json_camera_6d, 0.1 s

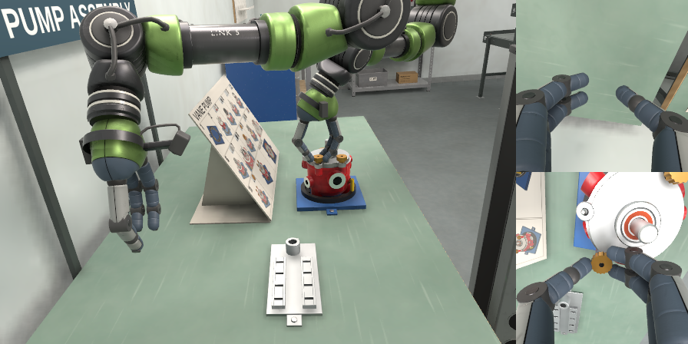R 138 -39 881, 8 91 41, 98 -16 15, 16, tips 0 -19 145, 12 14 146, -12 14 146. L -156 77 508, 9 91 41, 2 41 -91, 30, tips 0 24 145, 12 -23 147, -12 -23 146. Base. Camera 1319, -9 -91 -41
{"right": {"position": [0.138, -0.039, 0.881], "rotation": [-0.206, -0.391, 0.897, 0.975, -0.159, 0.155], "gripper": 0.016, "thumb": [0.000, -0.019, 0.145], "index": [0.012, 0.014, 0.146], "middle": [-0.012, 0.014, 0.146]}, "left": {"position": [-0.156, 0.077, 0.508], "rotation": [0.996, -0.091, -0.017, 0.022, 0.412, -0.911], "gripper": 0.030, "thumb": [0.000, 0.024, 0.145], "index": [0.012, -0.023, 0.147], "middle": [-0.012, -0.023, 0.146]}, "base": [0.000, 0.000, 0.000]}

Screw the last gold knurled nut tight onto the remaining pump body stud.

{"right": {"position": [0.138, -0.039, 0.881], "rotation": [-0.213, -0.384, 0.899, 0.974, -0.159, 0.163], "gripper": 0.000, "thumb": [0.000, -0.011, 0.142], "index": [0.012, 0.006, 0.143], "middle": [-0.012, 0.007, 0.143]}, "left": {"position": [-0.156, 0.077, 0.508], "rotation": [0.996, -0.091, -0.017, 0.022, 0.412, -0.911], "gripper": 0.030, "thumb": [0.000, 0.024, 0.145], "index": [0.012, -0.023, 0.147], "middle": [-0.012, -0.023, 0.146]}, "base": [0.000, 0.000, 0.000]}
